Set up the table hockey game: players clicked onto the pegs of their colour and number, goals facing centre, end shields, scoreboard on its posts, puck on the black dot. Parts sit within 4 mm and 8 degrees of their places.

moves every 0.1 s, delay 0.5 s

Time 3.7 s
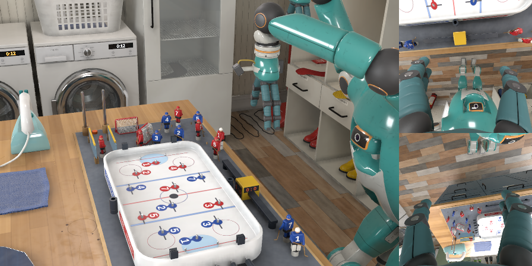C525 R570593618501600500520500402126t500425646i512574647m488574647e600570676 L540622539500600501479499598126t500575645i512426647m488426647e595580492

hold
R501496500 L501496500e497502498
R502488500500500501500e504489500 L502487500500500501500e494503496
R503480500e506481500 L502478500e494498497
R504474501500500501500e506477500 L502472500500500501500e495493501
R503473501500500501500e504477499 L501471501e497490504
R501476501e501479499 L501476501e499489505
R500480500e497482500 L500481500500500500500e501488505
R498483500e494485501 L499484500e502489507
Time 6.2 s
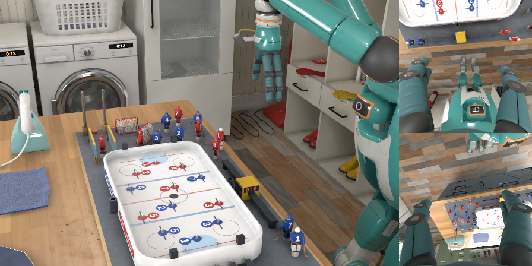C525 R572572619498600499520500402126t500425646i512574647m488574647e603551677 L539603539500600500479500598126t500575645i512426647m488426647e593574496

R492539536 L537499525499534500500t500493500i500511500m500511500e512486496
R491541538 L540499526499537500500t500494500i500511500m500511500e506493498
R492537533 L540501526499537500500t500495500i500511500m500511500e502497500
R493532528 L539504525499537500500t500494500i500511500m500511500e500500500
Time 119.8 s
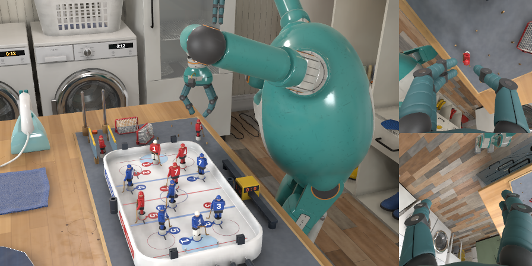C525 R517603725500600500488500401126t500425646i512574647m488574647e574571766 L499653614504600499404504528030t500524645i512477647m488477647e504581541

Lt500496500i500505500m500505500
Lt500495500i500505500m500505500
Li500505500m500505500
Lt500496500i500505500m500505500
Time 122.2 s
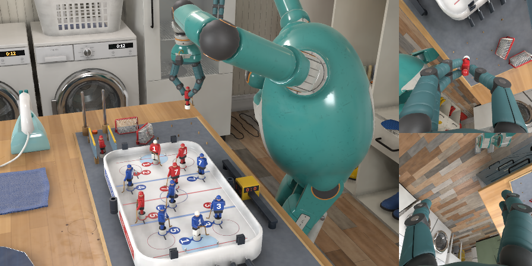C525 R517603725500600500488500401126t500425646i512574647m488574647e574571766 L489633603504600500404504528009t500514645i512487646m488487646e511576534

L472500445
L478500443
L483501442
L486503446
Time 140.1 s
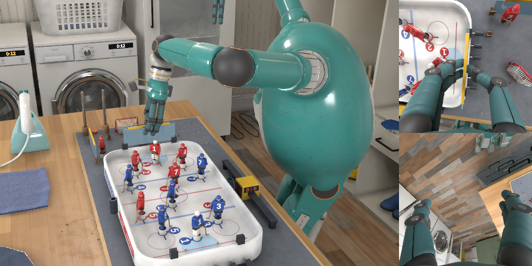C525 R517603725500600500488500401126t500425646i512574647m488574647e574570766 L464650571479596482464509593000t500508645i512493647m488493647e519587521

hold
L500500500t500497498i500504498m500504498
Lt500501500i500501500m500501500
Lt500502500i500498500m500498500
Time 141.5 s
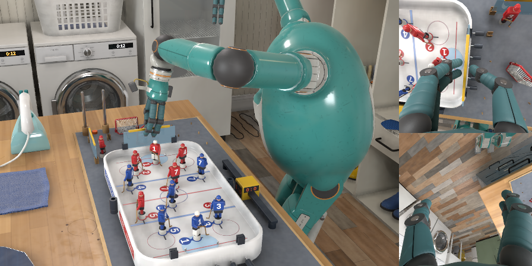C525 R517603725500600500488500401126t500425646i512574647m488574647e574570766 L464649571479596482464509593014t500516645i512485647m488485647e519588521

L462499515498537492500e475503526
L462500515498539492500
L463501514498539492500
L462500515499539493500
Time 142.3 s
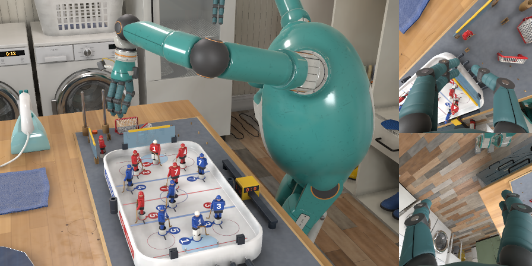C525 R517603725500600500488500401126t500425646i512574647m488574647e574570766 L442639580488599490542514590022t500520646i512481647m488481647e506586535

L483536505500517499500
L492532502500508500500
L498523500
L500514500
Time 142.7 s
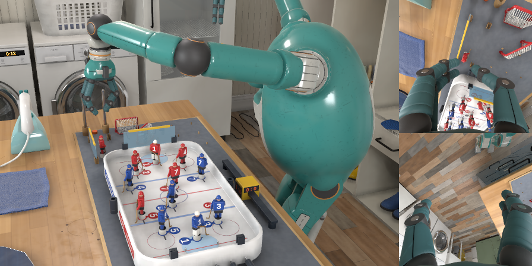C525 R517603725500600500488500401126t500425646i512574647m488574647e574570766 L426640586494600496584507553022t500520646i512481647m488481647e495591551

L500509500500500500500
L500504500
L500501500
hold
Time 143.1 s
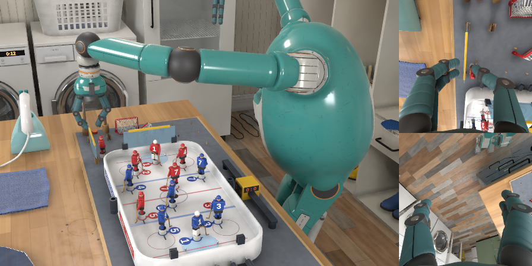C525 R517603725500600500488500401126t500425646i512574647m488574647e574570766 L419654589495600498594505533022t500520646i512481647m488481647e490599560

hold
hold
L498508500t500499500i500501500m500502500
L497516500500499500500
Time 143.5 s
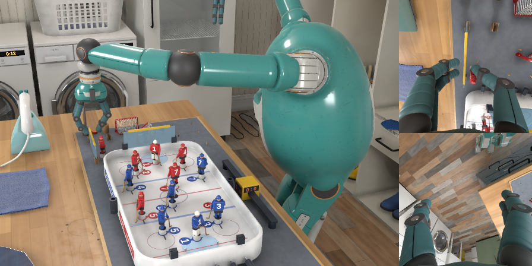C525 R517603725500600500488500401126t500425646i512574647m488574647e574570766 L419657589495600498594505533022t500520646i512481647m488481647e490601560

L498519500t500496499i500503499m500504499
L499517500t500496500i500504500m500504500
L500512500t500495500i500505500m500506500
L501508500t500496500i500504500m500505500
Lt500495500i500505500m500506500
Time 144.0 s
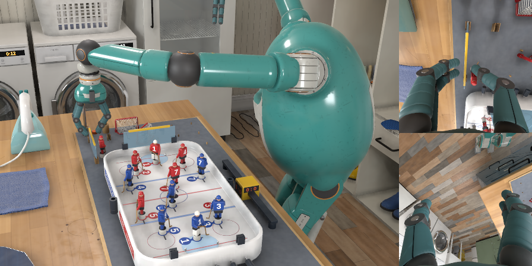C525 R517603725500600500488500401126t500425646i512574647m488574647e574570766 L419659589495600498594505534021t500519646i512482647m488481647e490602560

Lt500495500i500505500m500506500
Lt500495500i500505500m500506500
L500500500t500495500i500505500m500506500
Lt500499500i500505500m500502499
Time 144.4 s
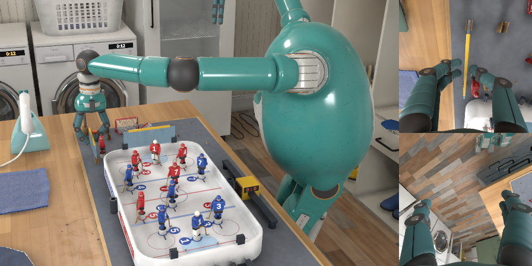C525 R517603725500600500488500401126t500425646i512574647m488574647e574570766 L418666589495600498594505534012t500515646i512485647m488486647e490605561

Lt500498499i500501499m500503498
Lt500495497i500502498m500505497
Lt500491496i500504497m500507497
Lt500491496i500506498m500508497
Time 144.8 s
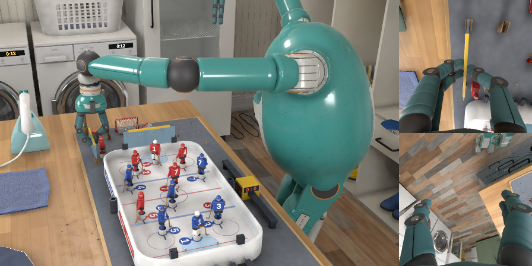C525 R517603725500600500488500401126t500425646i512574647m488574647e574570766 L419666589495600498594505534002t500510646i512491647m488492647e490606560

hold
L500498500
L500490500i500505498
L500479500
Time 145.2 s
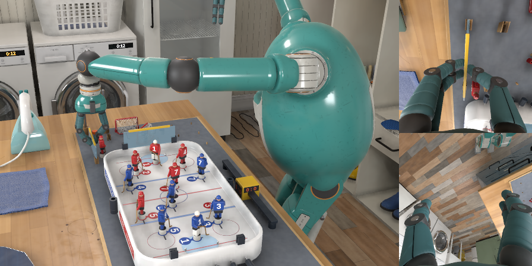C525 R517603725500600500488500401126t500425646i512574647m488574647e574570766 L419666589495600498594505534000t500509645i512492646m488493647e490606560

L500463500
L500451499
L502446496500498500500
L506448490500496500500
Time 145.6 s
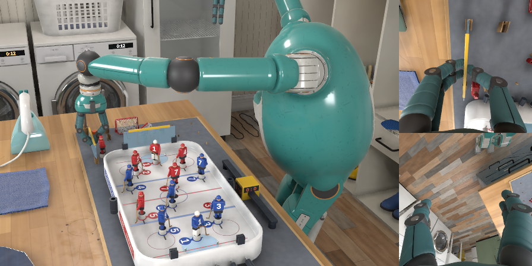C525 R517603725500600500488500401126t500425646i512574647m488574647e574570766 L419666589495600498594505534000t500509645i512493646m488493647e490606560

L515459476500492500500
L524473462500488499500
L530487452500485499500
L532495449501483500500e530492447
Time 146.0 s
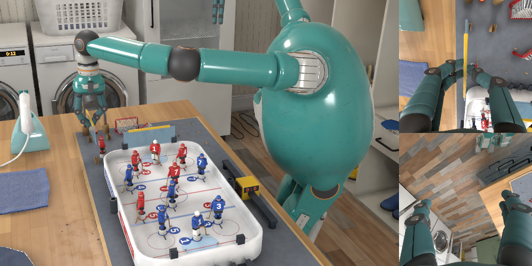C525 R517603725500600500488500401126t500425646i512574647m488574647e574570766 L419648588495600498594506535000t500509645i512492646m488493647e490598561

L533500448501482499500
L534500448500482499500
L534501448500483499500
L533500448500483499500
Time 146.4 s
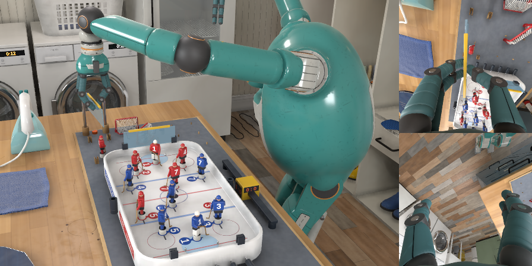C525 R517603725500600500488500401126t500425646i512574647m488574647e574570766 L427632576495600497588505548000t500509645i512492646m488493647e495589552

L532500449500483499500
L533500449500483500500
L534499448500483500500
L533499447500483499500
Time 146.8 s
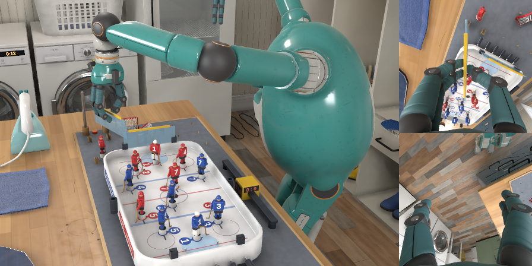C525 R517603725500600500488500401126t500425646i512574647m488574647e574570766 L442632553496600497572505569000t500509645i512492646m488493647e510587530

L533500447500482499500
L533501448499482499500
L533500449499483500500
L534500448499483500500
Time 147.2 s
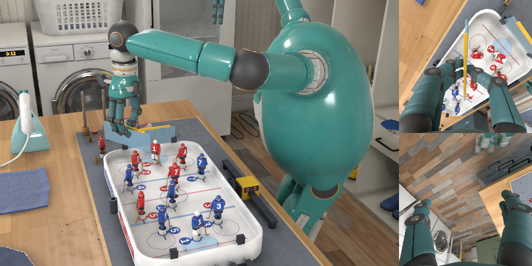C525 R517603725500600500488500401126t500425646i512574647m488574647e574570766 L457632531497600497551504586000t500509645i512492646m488493647e527587516

L534499447499483500500
L533500448499483499500
L532500449499483500500
L532500449499483500500e516503497
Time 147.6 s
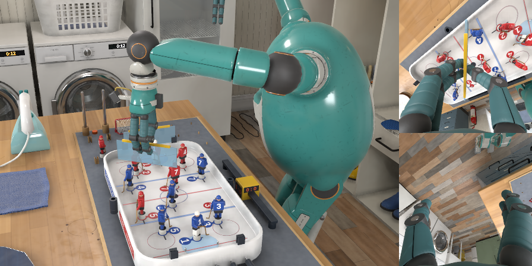C525 R517603725500600500488500401126t500425646i512574647m488574647e574570766 L471633508499600496527504596000t500509645i512492646m488493647e543586508

L533502448499482500500e513503498
L532505450499483500500
L529513457499486500500
L522522467499489500500
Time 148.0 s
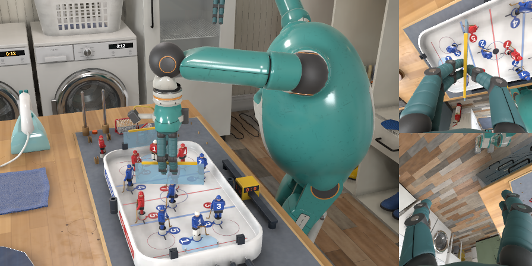C525 R517603725500600500488500401126t500425646i512574647m488574647e574570766 L487633485501600495501505600000t500509645i512492646m488493647e556585505

L512523481499494500500
L504519492499497500500
L501513498
L500508500
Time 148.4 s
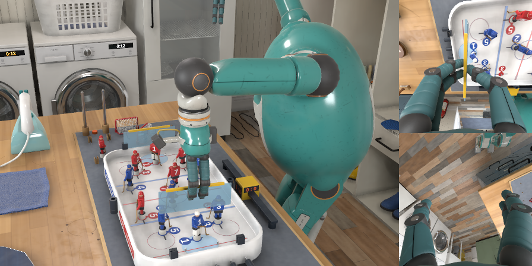C525 R517603725500600500488500401126t500425646i512574647m488574647e574570766 L501634463502600495475505597000t500509645i512492646m488493647e562586504

L500504500
hold
hold
hold
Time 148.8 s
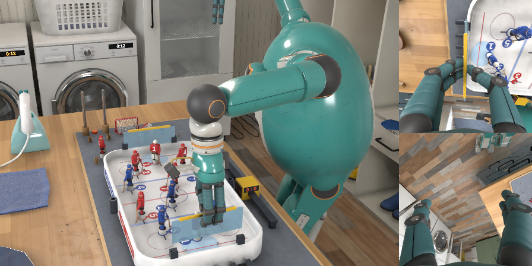C525 R517603725500600500488500401126t500425646i512574647m488574647e574570766 L506644455502600494467506594000t500509645i512492646m488493647e563586504

hold
L500501500500501500500
L500503499500502500500
L501504499500502500500
L501505500
L500505500500501500500
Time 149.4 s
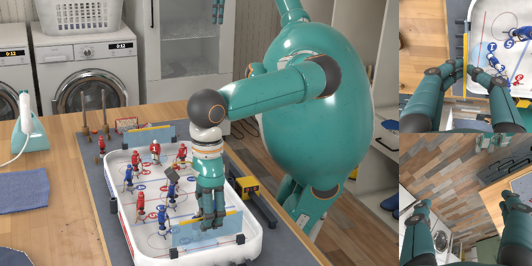C525 R517603725500600500488500401126t500425646i512574647m488574647e574570766 L506645455502600494467506594000t500509645i512492646m488493647e563586504

L500505500
L500505500i500506497m500506498
L500505500
L500505500
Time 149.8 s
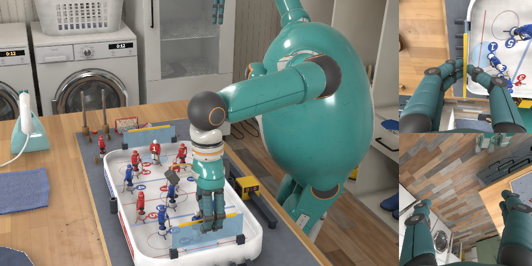C525 R517603725500600500488500401126t500425646i512574647m488574647e574570766 L506646455502600494469506595000t500509645i512492646m488493647e563586504

L500505500
L500505500
L500505500
L500504500
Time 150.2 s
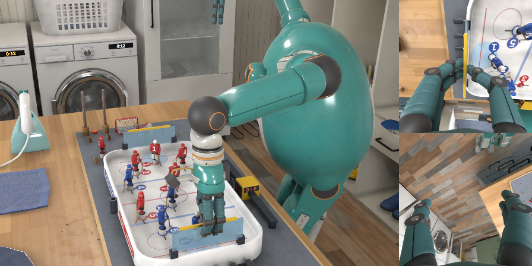C525 R517603725500600500488500401126t500425646i512574647m488574647e574570766 L506649455502600494470506595000t500509645i512493646m488493647e563587504

hold
hold
hold
L500500500t500496498i500503499m500503499
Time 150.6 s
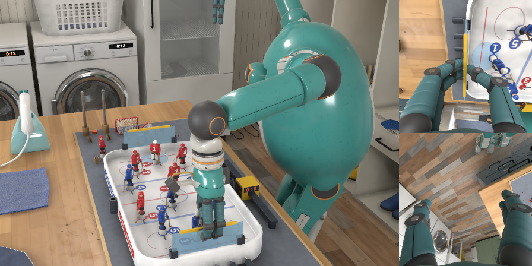C525 R517603725500600500488500401126t500425646i512574647m488574647e574570766 L506651455502600494470506595000t500509645i512492646m488493647e563587504

Lt500501500i500501500m500501500
Lt500502500i500498500m500498500
Lt500503500i500497500m500497500
L500500500t500503500i500496500m500496500
L500498500t500506500i500493500m500492500
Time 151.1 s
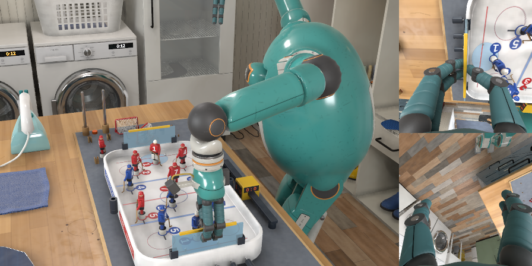C525 R517603725500600500488500401126t500425646i512574647m488574647e574570766 L506652455502600494470506595000t500509645i512492646m488493647e563587504

L500490500i500495500
L499482500t500503500m500496499
L497478504500499500500t500509500i500491500m500491499
L494479510500496500500m500492500
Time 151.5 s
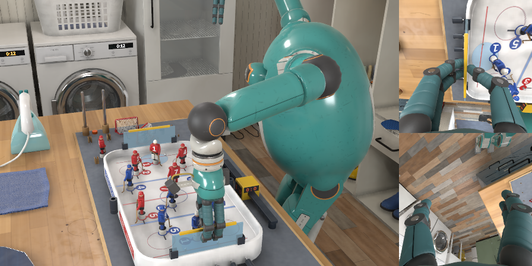C525 R517603725500600500488500401126t500425646i512574647m488574647e574570766 L506651455502600494470506595002t500511645i512491646m488492647e563587504

L486487522500492500500
L478495535500487500500
L472498545500484501500
L470499550500482501500
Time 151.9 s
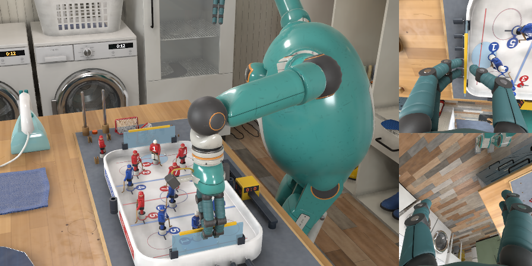C525 R517603725500600500488500401126t500425646i512574647m488574647e574570766 L506647455502600494470506595014t500516645i512485646m488485647e563586504

L469500552501481501500
L468501552501481501500
L468501552501481501500
L468500551501481500500
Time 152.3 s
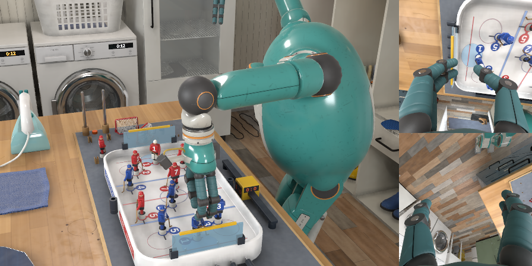C525 R517603725500600500488500401126t500425646i512574647m488574647e574570766 L500641464502600494459506591029t500524645i512478646m488478647e563586504

L469500551501481500500
L468500552500480501500
L469500551500480501500e466500512
L468500552501481501500
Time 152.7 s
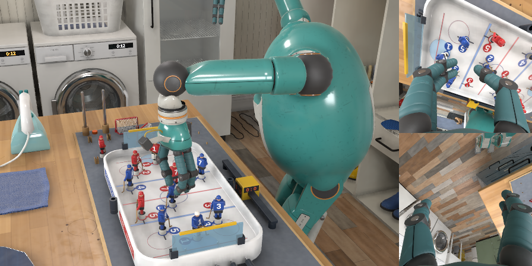C525 R517603725500600500488500401126t500425646i512574647m488574647e574570766 L486641487502600495435505576030t500524645i512477646m488477647e557586505

L468499551501481501500
L469501551501481500500
L468501552500481500500
L469501551500481500500
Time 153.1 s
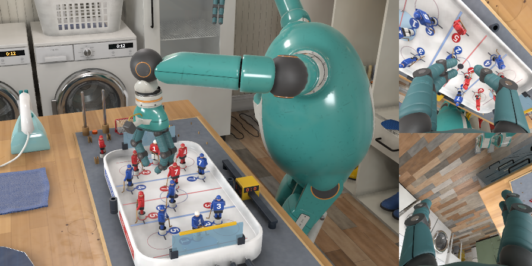C525 R517603725500600500488500401126t500425646i512574647m488574647e574570766 L472641509503600496416505555030t500524645i512477646m488477647e544588507

L469500551500481500500
L469500551500481500500
L468500552500481501500e465499539
L469501551500481501500
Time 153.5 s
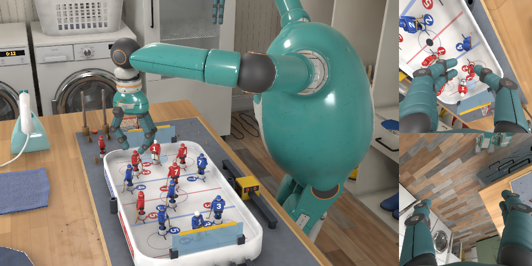C525 R517603725500600500488500401126t500425646i512574647m488574647e574570766 L458641532503600498404504528030t500524645i512477646m488477647e528588514

L471501548500482500500
L474505543500484500500
L481514532501488501500
L488524520501492501500
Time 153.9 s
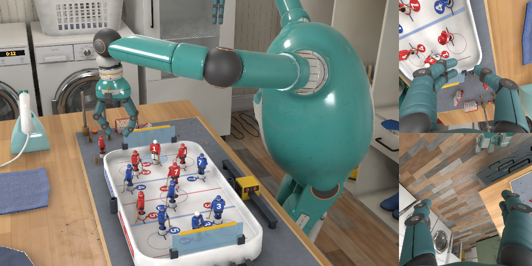C525 R517603725500600500488500401126t500425646i512574647m488574647e574570766 L444641554504600499400504500030t500524645i512477646m488477647e510589528

L494525509
L498520503500499500500
L500513500
L500508500
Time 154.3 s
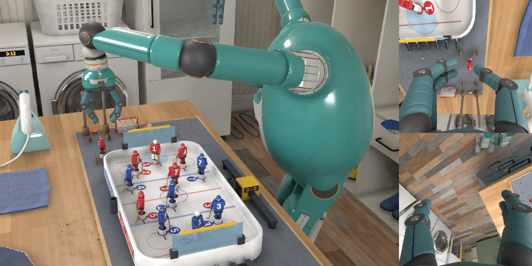C525 R517603725500600500488500401126t500425646i512574647m488574647e574570766 L431642576505600500404505473030t500524645i512477646m488477647e497590547

L500503500
L500501500
hold
hold
